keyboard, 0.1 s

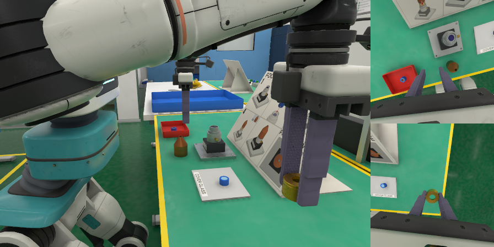R 155 181 288, 0 100 0, 8 0 -100, 39. L -1 232 831, -1 100 1, 0 1 -100, 46. Base. Camera 1139, 0 29 96, 100 1 0

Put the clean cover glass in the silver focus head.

R> x14 L> d8 r3 s22
